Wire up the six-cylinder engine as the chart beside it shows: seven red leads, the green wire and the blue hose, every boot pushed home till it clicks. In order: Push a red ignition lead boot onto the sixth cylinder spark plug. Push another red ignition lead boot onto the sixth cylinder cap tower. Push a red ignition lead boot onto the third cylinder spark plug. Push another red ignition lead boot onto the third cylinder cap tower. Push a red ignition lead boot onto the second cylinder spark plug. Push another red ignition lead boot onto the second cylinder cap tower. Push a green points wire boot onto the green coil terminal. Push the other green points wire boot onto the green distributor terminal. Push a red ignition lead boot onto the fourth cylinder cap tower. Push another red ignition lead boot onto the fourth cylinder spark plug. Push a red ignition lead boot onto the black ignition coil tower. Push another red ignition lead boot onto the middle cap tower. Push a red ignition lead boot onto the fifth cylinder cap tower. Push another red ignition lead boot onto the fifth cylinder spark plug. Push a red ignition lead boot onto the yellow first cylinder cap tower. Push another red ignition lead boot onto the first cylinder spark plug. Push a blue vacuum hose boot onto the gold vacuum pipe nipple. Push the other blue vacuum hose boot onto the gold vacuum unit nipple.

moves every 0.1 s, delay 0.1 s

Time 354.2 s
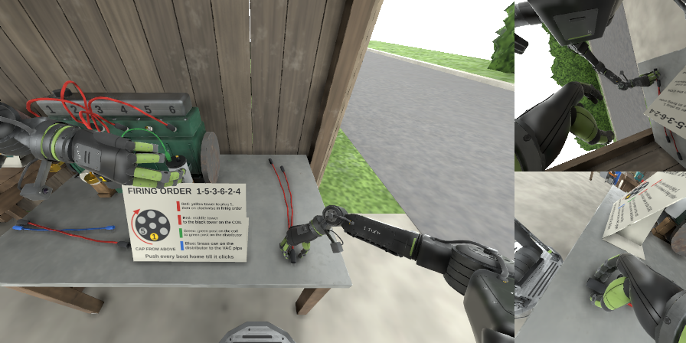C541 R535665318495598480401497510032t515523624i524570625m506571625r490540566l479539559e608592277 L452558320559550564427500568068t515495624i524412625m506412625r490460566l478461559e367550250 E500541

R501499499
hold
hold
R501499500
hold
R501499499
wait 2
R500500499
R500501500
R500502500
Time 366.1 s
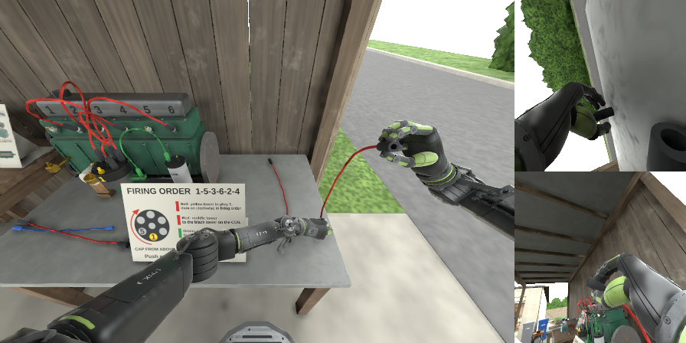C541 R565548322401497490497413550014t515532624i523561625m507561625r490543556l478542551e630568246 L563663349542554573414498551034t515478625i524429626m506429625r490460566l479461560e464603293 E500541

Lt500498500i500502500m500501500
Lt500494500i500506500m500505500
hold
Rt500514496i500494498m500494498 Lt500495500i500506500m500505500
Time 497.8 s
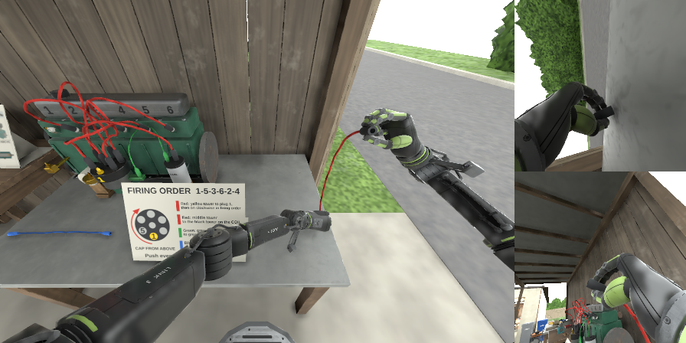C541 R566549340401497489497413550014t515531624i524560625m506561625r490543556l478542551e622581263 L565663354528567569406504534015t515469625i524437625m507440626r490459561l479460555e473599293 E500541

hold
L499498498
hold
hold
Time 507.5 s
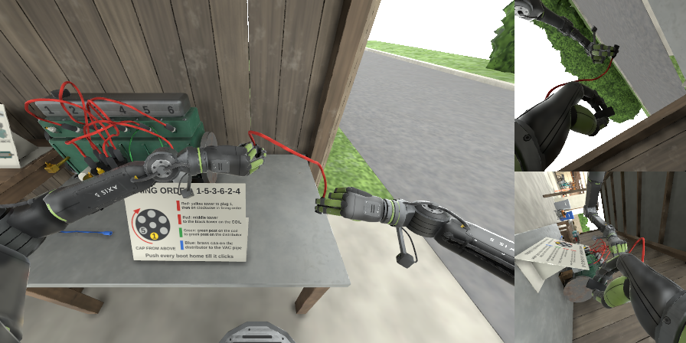C541 R546599326444555562419447474013t515532624i524559625m506561625r490543556l478542551e630572242 L496566348556506583418491556013t516466624i524439625m507438626r490457556l478458551e386571285 E500541

R475475519515501489500 L464490493518499501500
R474469522516500490500 L466494494519499502500
R475466524516500490500 L469498494519499502500
R476463525516501491500 L471502493520499503500
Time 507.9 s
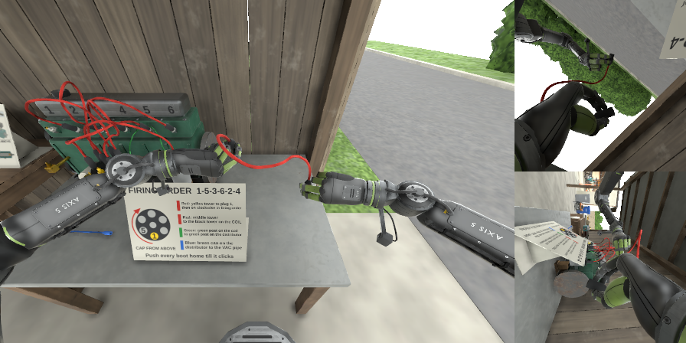C541 R536589335454547575412468466013t515532624i524559625m506561625r490543556l478542551e628574253 L481561345555485582418476551013t516467624i524440625m508439626r490457556l478458551e379578272 E500541

R477461526516500491500 L474505493519499503500
R479463524515500492500 L478506494513499502500
R482466522514500493500 L482506495506500501500
R488473516510500496500 L488505496
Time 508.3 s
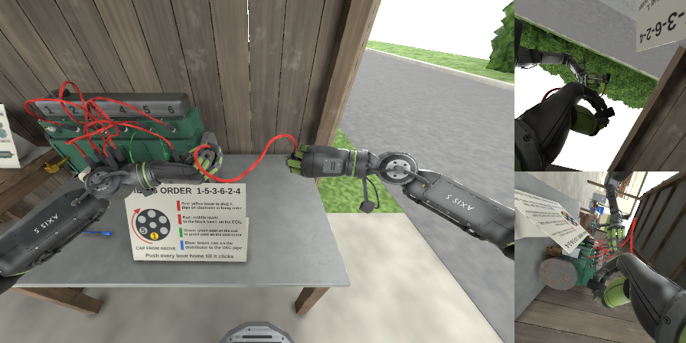C541 R526573347459535584409489461013t515532624i524559625m506561625r490543556l478542551e622571269 L469562342555468577418461543013t516467624i524440625m508439626r490457556l478458551e376585261 E500541

R493481510506500498500 L493504497
R497489504503500499500 Li498511496m497518490
L500500499
hold
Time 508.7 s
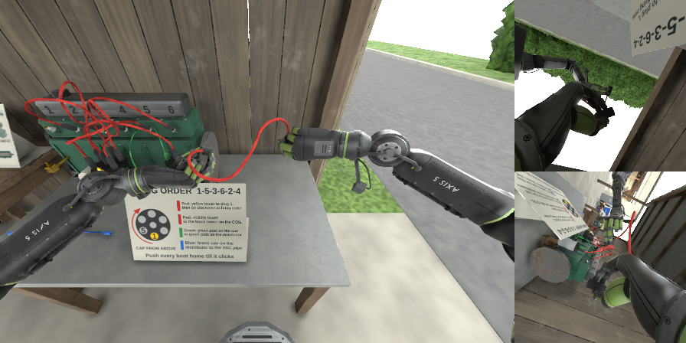C541 R523564353461528588409497460013t515532624i525559625m506561625r490543556l478542551e619568276 L466564341556467576419460542013t516467624i524440625m508439626r490457556l478458551e376587257 E500541

R500499499t506529488i496483493
hold
hold
R501499499 L501499499
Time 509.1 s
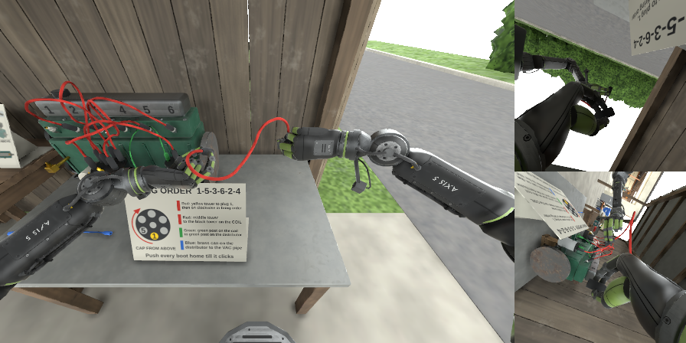C541 R522564353461528588409497460013t515532624i524559625m506561625r490543556l478542551e619568276 L466565341556467576419460542013t516467624i524440625m506439626r490457556l478458551e375587257 E500541

L502500499
hold
hold
hold
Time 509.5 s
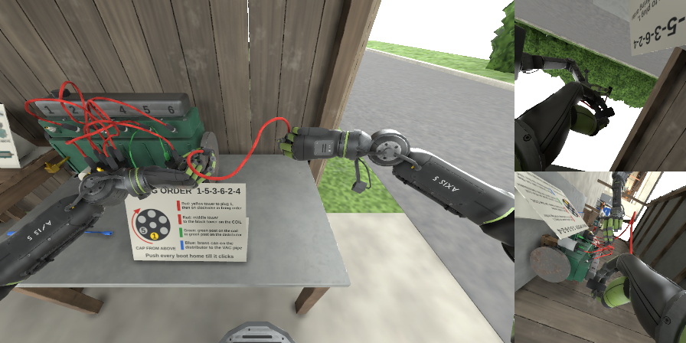C541 R523564353461528588409497460013t516532624i523559625m506561625r490543556l478542551e619568276 L466565341556467576419460542013t516467624i524440625m506439626r490457556l478458551e376587257 E500541

B500501500
B500506500
B501513500
L497499499 B502520500
B502526500
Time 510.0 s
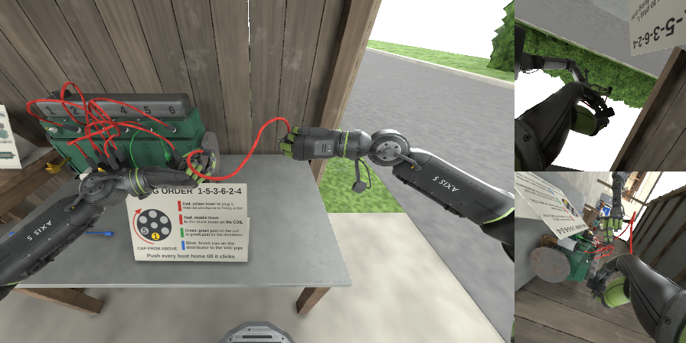C541 R522564353460527588409497460013t516532624i523559625m506561625r490543556l478542551e617568276 L466565341556467576419460542013t516467624i524440625m506439626r490457556l478458551e374587257 E500541

B502532500
B502539500
B503544500
B504548500
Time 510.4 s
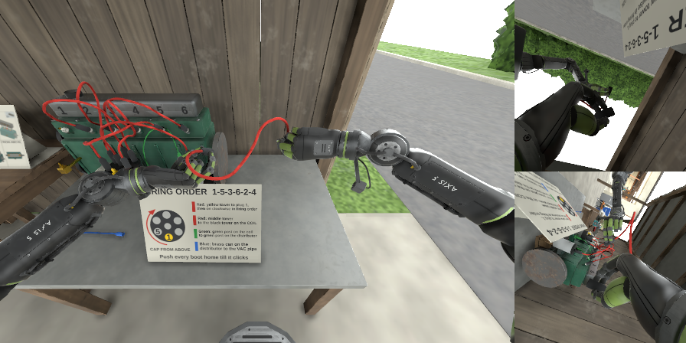C541 R522564353460527588409497460013t516532624i523559625m506561625r490543556l478542551e618568276 L466565341556467576419460542013t516467624i524440625m506439626r490457556l478458551e375587257 E500541

B504553500
B504557500
B504560500
B504562500
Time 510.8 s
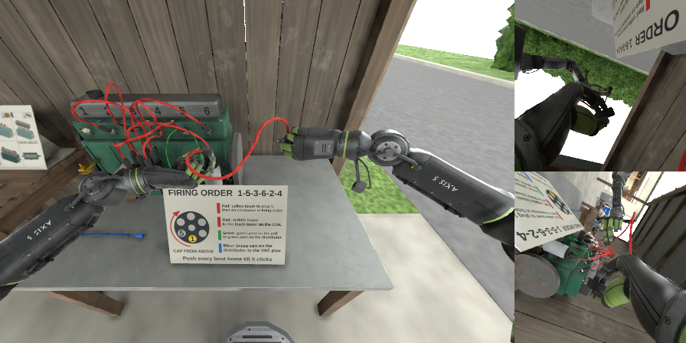C541 R522565353460527588409497460013t516532624i523559625m506561625r490543556l478542551e618568276 L466565341556467576419460542013t516467624i524440625m506439626r490457556l478458551e375587257 E500541

B504565500
B504566500
B505566500
B505566500
